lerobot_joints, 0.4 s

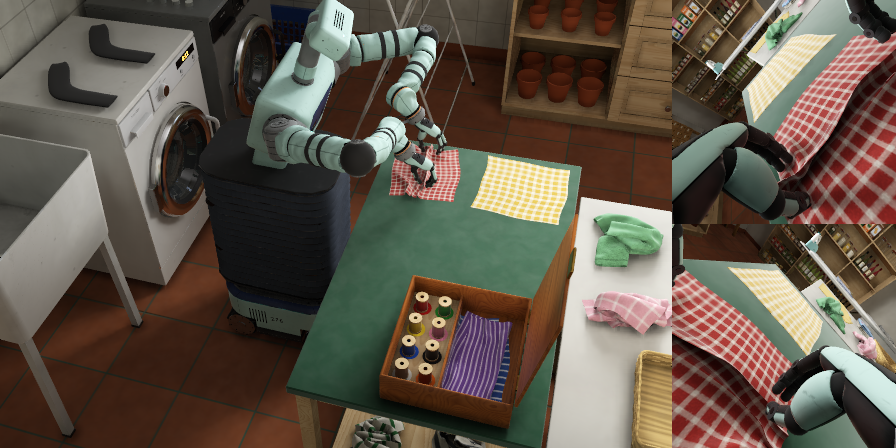R joints 121 58 -100 130 -149 87 -97, 500 -88 32, 1 1 -100, 100 -1 1, 10, tips 13 30 103, 18 52 104, 4 54 104. L joints 98 57 -78 133 82 -108 135, 486 88 14, 2 0 -100, -100 0 -2, 34, tips 13 -16 104, 18 -63 106, 4 -62 105. Torso joints 113. Base. Camera 848 -1801 1550, -25 68 -69, 95 30 -5
{"right_j1.pos": 120.6, "right_j2.pos": 58.2, "right_j3.pos": -100.3, "right_j4.pos": 129.9, "right_j5.pos": -149.1, "right_j6.pos": 86.9, "right_j7.pos": -97.0, "right_grip.pos": 12, "right_thumb_x.pos": 13.2, "right_thumb_y.pos": 30.2, "right_thumb_z.pos": 102.5, "right_index_x.pos": 17.6, "right_index_y.pos": 51.7, "right_index_z.pos": 104.1, "right_middle_x.pos": 3.6, "right_middle_y.pos": 54.1, "right_middle_z.pos": 104.5, "left_j1.pos": 97.6, "left_j2.pos": 56.9, "left_j3.pos": -78.5, "left_j4.pos": 132.8, "left_j5.pos": 82.3, "left_j6.pos": -107.8, "left_j7.pos": 134.9, "left_grip.pos": 43, "left_thumb_x.pos": 12.6, "left_thumb_y.pos": -15.5, "left_thumb_z.pos": 104.4, "left_index_x.pos": 17.7, "left_index_y.pos": -62.7, "left_index_z.pos": 105.6, "left_middle_x.pos": 3.6, "left_middle_y.pos": -62.4, "left_middle_z.pos": 105.5, "t1.pos": 113.2, "forward.pos": 0.0, "left.pos": 0.0, "turn_left.pos": 0.0}

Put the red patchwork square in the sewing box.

{"right_j1.pos": 119.4, "right_j2.pos": 57.7, "right_j3.pos": -101.0, "right_j4.pos": 129.8, "right_j5.pos": -150.9, "right_j6.pos": 86.8, "right_j7.pos": -96.0, "right_grip.pos": 24, "right_thumb_x.pos": 12.3, "right_thumb_y.pos": 23.3, "right_thumb_z.pos": 104.2, "right_index_x.pos": 17.6, "right_index_y.pos": 55.0, "right_index_z.pos": 105.0, "right_middle_x.pos": 3.6, "right_middle_y.pos": 55.6, "right_middle_z.pos": 105.4, "left_j1.pos": 97.6, "left_j2.pos": 56.9, "left_j3.pos": -78.5, "left_j4.pos": 132.8, "left_j5.pos": 82.3, "left_j6.pos": -107.8, "left_j7.pos": 134.9, "left_grip.pos": 43, "left_thumb_x.pos": 12.8, "left_thumb_y.pos": -14.7, "left_thumb_z.pos": 103.9, "left_index_x.pos": 17.6, "left_index_y.pos": -63.0, "left_index_z.pos": 105.8, "left_middle_x.pos": 3.6, "left_middle_y.pos": -62.6, "left_middle_z.pos": 105.5, "t1.pos": 113.2, "forward.pos": 0.0, "left.pos": 0.0, "turn_left.pos": 0.0}
